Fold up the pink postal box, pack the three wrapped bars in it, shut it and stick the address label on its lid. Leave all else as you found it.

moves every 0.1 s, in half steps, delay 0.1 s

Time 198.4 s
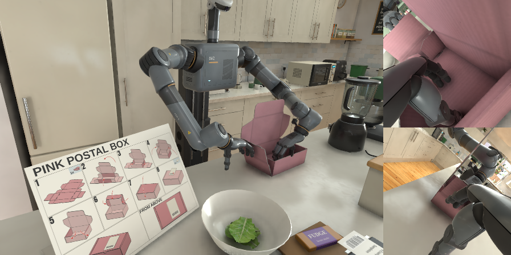C520 R550616470524595519574470560093t517491623i528599626m506602624r482603621e467522479 L611630501500600499594500535061t517493623i527416625m506415624r484415621e632568593

R532478516505500494500i500499499m500494500r500496500
R533480520505500494500t500502500i500501498m500494500r500495500
R536484521505500494500m500494500
R539486521505500494500i500502498m500495500r500495500
R539490521505500494500i500499499m500495500r500495500
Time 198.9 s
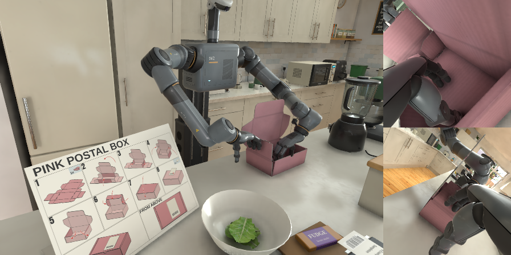C520 R559610476529593524572462558081t517496624i528597625m506592624r483597621e468523478 L611630501500600500594500535061t517493623i527416625m506415624r484415621e632568593

R537496522505500496500t500494499i500495500m500495500r500495500
R538502524503500498500m500495500r500495500
R538506524i500495500m500495500r500495500e519508495
R537510522i500496500m500495500r500495500e524506495 Le500498500
R537514519i500496500m500495500r500495500
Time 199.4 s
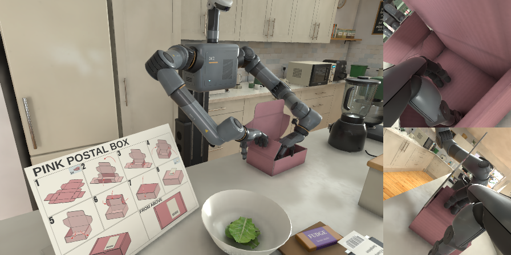C520 R569610483532591526571459557078t517491623i527586625m506584624r484588621e473525477 L611630501500600500594500535061t517493623i527416625m506415624r484415621e632568592

R537518519498500501500i500496500m500495500r500495500
R532522519498500504500i500495500m500495500r500495500
R528524517496500505500m500496501r500495500
R524528512491500512500i500495500m500497501r500495500
R519528508486500518500i500495500m500496501r500495500
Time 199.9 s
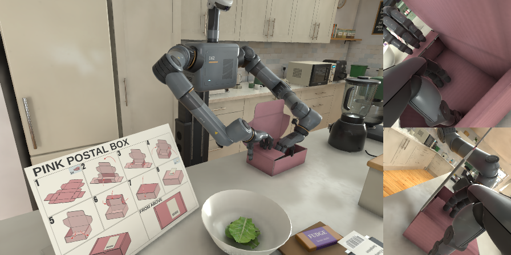C520 R577616488526594521573467560070t517491623i527579625m506575624r484580621e480527476 L611630501500600499594500535061t517493623i527416625m506415624r484415621e632568592

R512526506481500522500i500495500m500496501r500495500
R507524502479500526500i500495500m500501500r500495500
R504522499478500527500i499495500m500502500r500495500
R502520499479500526500i499495500r500495500
R500516497483502521500t500506502i500498500m500499500r501493500
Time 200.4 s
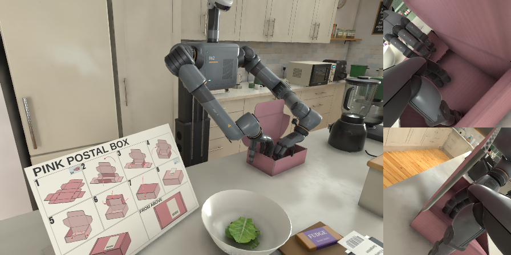C520 R577622488505600504577493563066t517491623i526573625m506575624r485574621e493518475 L611630501500600499594500535061t517493623i527416625m506415624r484415621e632568592

R498512494490502513500t500509502i500497499m500497500
R497508492494500509500t500509502
R497506492496498505500
R497506492496500505500
R497504492t500501500 Lt500499500
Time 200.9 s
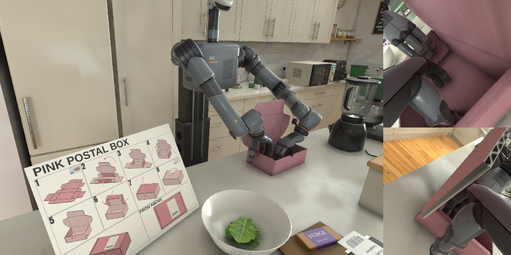C520 R576623487497600498578504563056t517500625i526573624m506572624r486568621e498514476 L611630501500600499594500535061t517493623i527416625m506415624r484415621e632568592

R498504494497500502500
R495504494496500505500
R495504494496500505500
R498504494498500504500m500499500
R496504495498500504500
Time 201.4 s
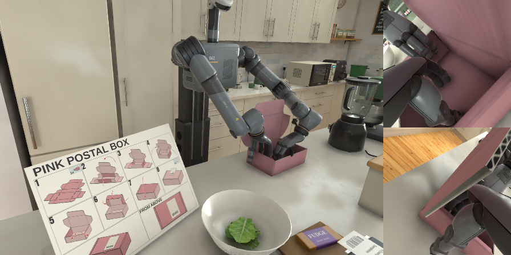C520 R574624487493600495578508562055t517501625i526573624m506572624r486568621e500512476 L611630501500600499594500535061t517493623i527415625m506415624r484415621e632568592

R495504494
R498502494498500501500t500501500r500499500
Ri500496500
hold
R499500496
R499498496r500498499
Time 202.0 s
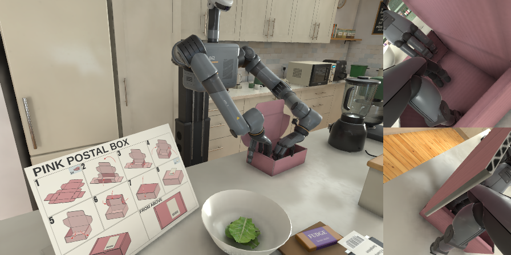C520 R574624486492599493578510562054t517502625i526573625m506572625r486568621e500511477 L611630501500600499594500535061t517493623i527415625m506415624r484415621e632568592

Rm500498499
hold
Rr500499500
Rm500499500
hold
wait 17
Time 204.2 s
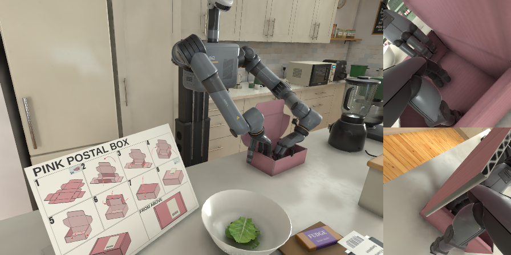C520 R574623486492599493578510562054t517502625i526573625m506572624r486568621e500511477 L611630501500600499594500535061t517493623i527415625m506415624r484415621e632568592

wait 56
Ri500496499
hold
hold
hold
hold
hold
hold
hold
hold
hold
hold
hold
hold
hold
hold
hold
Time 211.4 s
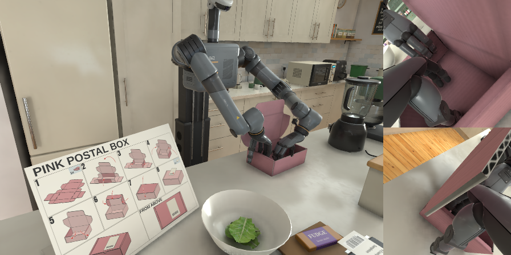C520 R574623486492599493578510562053t517502625i526572624m506571624r486567621e500510477 L611630501500600499594500535061t517493623i527415625m506415624r484415621e632568592

hold
R502506496503500498500
R503510498505502496500
R503512498504502495500r500499500
R502516496504502495500
R500516497505502494500
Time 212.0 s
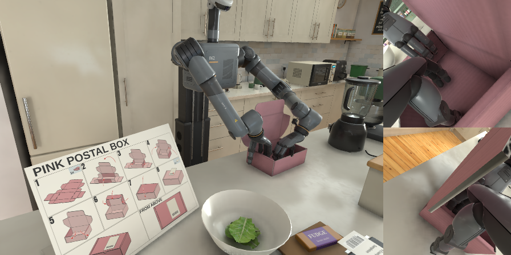C520 R574625486495600496579506561052t517502625i526571624m506571624r486567621e498514476 L611630501500600499594501535061t517493623i527415625m506415624r484415621e632568592

R502516499505502494500t500501500
R502516499504504495500t500502500i500497500m500499500r500499500
R500516497505504496500t500503500
Rt500504500i500496500m500498500
R499508496t500504500i500495499r500498500
